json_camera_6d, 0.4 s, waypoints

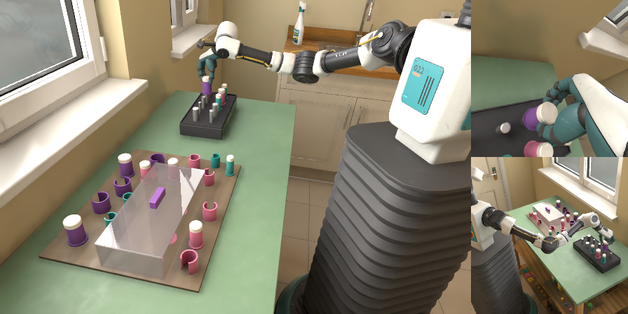R -118 -322 1316, -6 84 55, -62 -46 64, 32, tips 16 22 124, 23 69 125, 6 69 125, -10 43 56, -22 42 51. Base. Camera 616, 5 -83 -55
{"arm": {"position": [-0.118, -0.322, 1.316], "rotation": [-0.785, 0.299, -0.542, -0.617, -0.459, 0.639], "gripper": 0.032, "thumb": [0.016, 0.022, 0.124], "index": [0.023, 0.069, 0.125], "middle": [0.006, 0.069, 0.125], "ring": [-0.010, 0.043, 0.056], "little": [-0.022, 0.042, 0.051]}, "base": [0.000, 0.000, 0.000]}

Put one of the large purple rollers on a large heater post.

{"arm": {"position": [-0.120, -0.292, 1.335], "rotation": [-0.785, 0.299, -0.543, -0.617, -0.460, 0.639], "gripper": 0.017, "thumb": [0.016, 0.033, 0.122], "index": [0.023, 0.064, 0.124], "middle": [0.006, 0.064, 0.124], "ring": [-0.011, 0.043, 0.056], "little": [-0.022, 0.042, 0.051]}, "base": [0.000, 0.000, 0.000]}
